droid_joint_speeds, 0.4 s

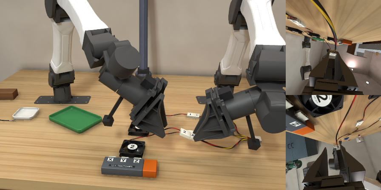R joints 34 23 98 16 52 -28, 410 46 886, 10 81 -58, -98 18 8, 42. L joints 5 29 92 66 27 -96, 415 137 870, -14 -88 -45, 99 -13 -4, 22. Camera 1000 4 1240, -91 -1 -41, -1 100 0

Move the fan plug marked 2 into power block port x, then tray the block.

[0.20, 0.17, -0.03, -0.43, 0.09, 0.11, 0.44, 0.00, 0.00, 0.00, 0.00, 0.00, 0.00, 0.85]
